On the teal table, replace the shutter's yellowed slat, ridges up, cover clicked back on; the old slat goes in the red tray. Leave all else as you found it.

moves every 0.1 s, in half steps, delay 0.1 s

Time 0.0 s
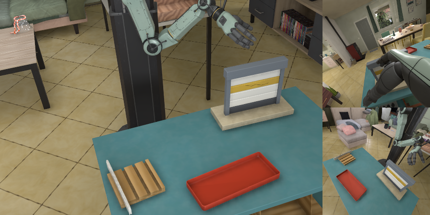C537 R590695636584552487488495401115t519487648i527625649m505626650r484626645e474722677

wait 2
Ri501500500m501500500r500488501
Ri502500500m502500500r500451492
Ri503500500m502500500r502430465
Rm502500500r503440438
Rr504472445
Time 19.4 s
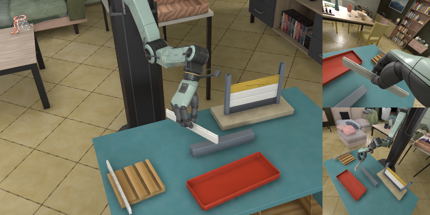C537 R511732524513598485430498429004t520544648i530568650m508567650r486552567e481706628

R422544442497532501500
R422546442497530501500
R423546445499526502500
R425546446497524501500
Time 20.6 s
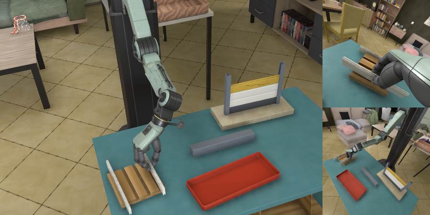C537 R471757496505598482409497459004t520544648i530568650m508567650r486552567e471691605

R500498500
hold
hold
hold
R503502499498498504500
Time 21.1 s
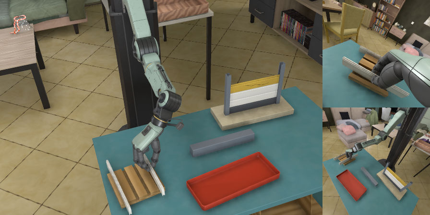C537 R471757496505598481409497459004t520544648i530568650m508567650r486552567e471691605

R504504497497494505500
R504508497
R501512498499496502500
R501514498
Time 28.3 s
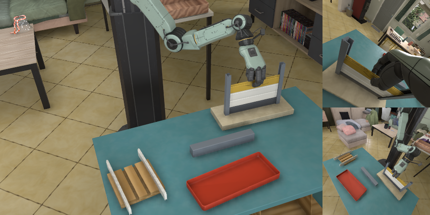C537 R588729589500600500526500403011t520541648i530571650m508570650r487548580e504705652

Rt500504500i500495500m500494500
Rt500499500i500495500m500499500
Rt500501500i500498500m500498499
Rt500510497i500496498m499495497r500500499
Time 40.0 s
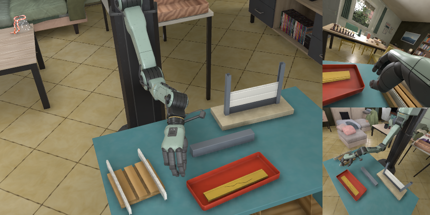C537 R500751483509592461466466412028t520533649i531580650m508580650r487548580e473733612

R437496497513534493500
R436496494513532493500
R433496495514532491500
R432496497512532490500
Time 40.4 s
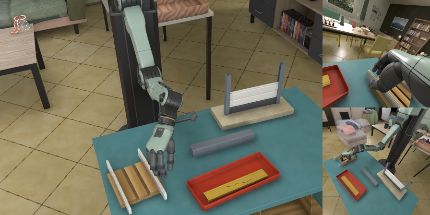C537 R485751483507594467443477421028t520533649i531580650m508580650r487548580e471729607

R430498496513534493500
R428500495513534493500
R424500495512532490500
R419504497512530490500
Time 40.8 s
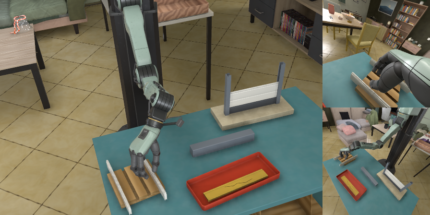C537 R469751482507596474423489437028t520533649i531580650m508580650r487548580e468723601

R411504497511530492500
R416506497510528494500
R428506497509522496500
R443508498505512498500
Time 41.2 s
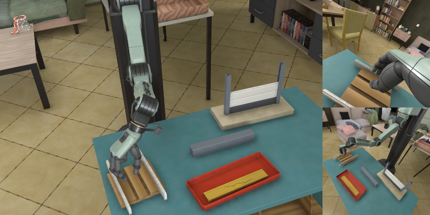C537 R451752482508598480411498455028t520533649i531580650m508580650r487548580e462716595

R452510498503506499500
R464512500
R473512500
R487510500
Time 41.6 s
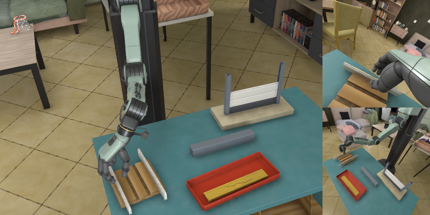C537 R441754481508598482409500459028t520533649i531580650m508580650r487548580e457714592

R496504500
hold
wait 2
Ri500499500m500499500
R501502498t500504500i500495500m500495500
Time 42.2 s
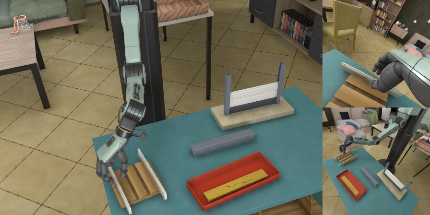C537 R440755481508598482409500459028t520533649i531580650m508580650r487548580e456715593

R499506497t500505500m500494500
R499510497t500501500i500499500m500499500
R500512500t500506499i500496499m500497499r500500499
R500518500t500501500i500499500m500499500r500501500
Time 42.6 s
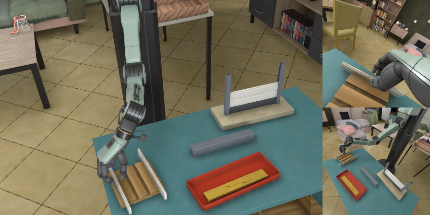C537 R440757481508598482409500459021t520536649i531576650m508576650r487548580e456714593

R500526500t500503499i500498499m500497499
R500526500t500507498i499496499m499496498r500500498
R500522500t500499500i500501500m499500500r500499500
Rt500498501i500501501m500502501
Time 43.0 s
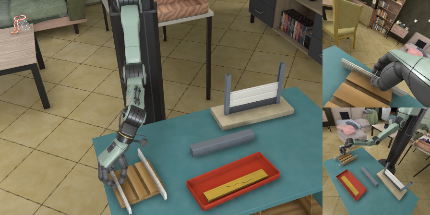C537 R440762481508598482409500459011t520542647i530572649m508572649r487549578e456715593

hold
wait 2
Rt500502500i500497500m500498500
Rt500505500i500494500m500495500
Rt500505500i500494500m500495500
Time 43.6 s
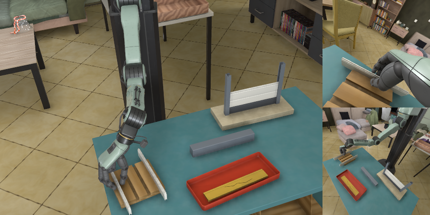C537 R440763481508598482409500459016t520538649i530573650m508574650r487548579e456715593

Rt500505500i500494500m500495500
Rt500504500m500495500
Rt500499500i500499499m500494500
R500502500t500505498i500496498m500498498
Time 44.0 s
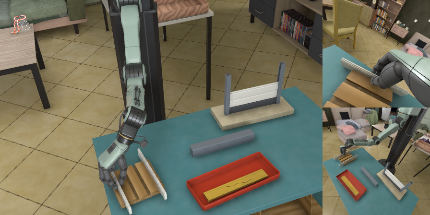C537 R440763481508598482409500459007t520542649i531568651m508568650r487548579e456715593

Rt501514495i499492497m499496497r500501498
Rt502522492i498489496m499493495r500500496
Rt502523492i497488496m499491496
Rr500500496
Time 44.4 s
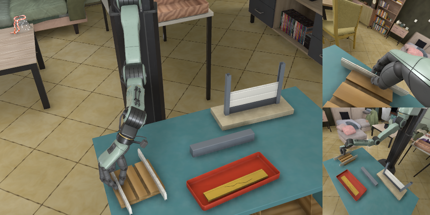C537 R440763481508598482409500459004t520543648i531567650m508567649r487548577e456715593

R500494500r500500497
R500488500r500500497
R500478500r500501497
R500472500
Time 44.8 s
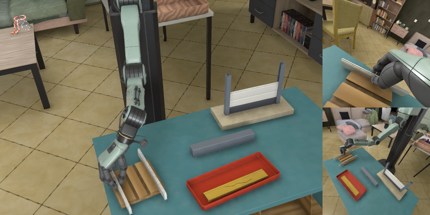C537 R440762481508598482409500459004t520544648i531567650m508567650r487548573e456715593

R500474500r500501497
R500482500
Rr500501498
hold
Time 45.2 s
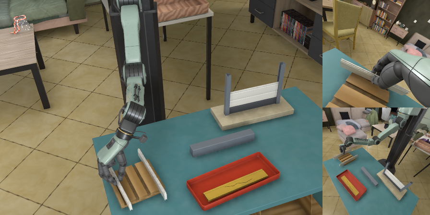C537 R440757481508598482409500459004t519544648i531567650m508567650r487549570e456715593

Rr500502499
hold
R500498500
R500490500e499496502
R500478500e499484502
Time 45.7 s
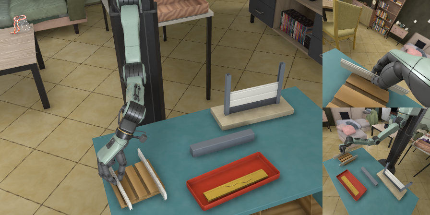C537 R440757481508598482409500459004t519544648i531567650m508567650r487552568e456714593

R500466500e499470502
R502454501e500462500
R501454503e500462500
R500460500e499462502
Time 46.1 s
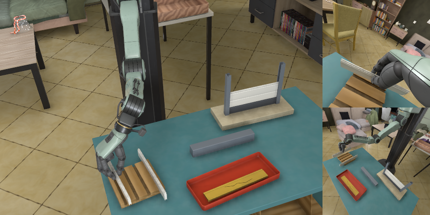C537 R440748481508598482409500459004t519544648i531567650m508567650r487552568e456709592

R500464500e499462502
R500462500e499462502
R500464500e499462502
R500464500e499462502
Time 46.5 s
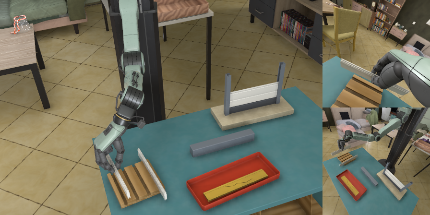C537 R440740481508598482409500459004t519544648i531567650m508567650r487552568e456700592

R500462500e499462502
R500460500e499462502
R500462500e499462502
R500460500e499462502
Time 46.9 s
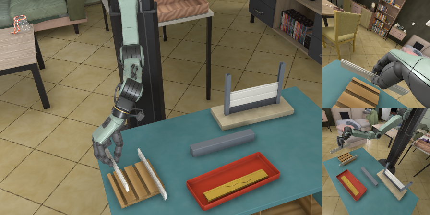C537 R440731481508598482409500459004t519544648i531567650m508567650r487552568e456692592

R500462500e499464502
R500472500e499466502
R500486500e498476504
Re499490502
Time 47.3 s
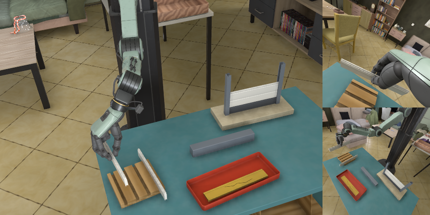C537 R440724481508598482409500459004t519544648i531567650m508567650r487552568e456684592

hold
hold
hold
R508496506
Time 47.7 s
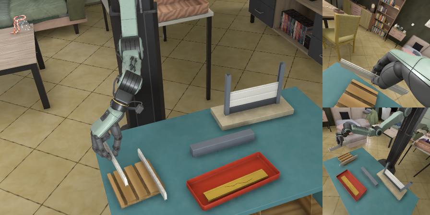C537 R440725481508598482409500459004t519544648i531567650m508567650r487552568e456682593

R518494514
R528492524500498500500
R541490530500494500500
R558486541500490500500
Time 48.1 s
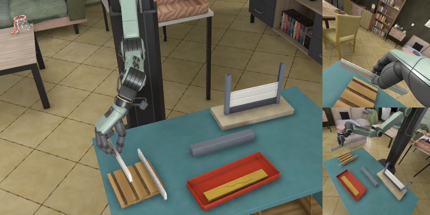C537 R445723485508598482409500458004t519544648i531567650m508567650r487552568e457685595

R570482552500486500500
R578480558500482500500
R581480562500480500500
R583482563500478500500
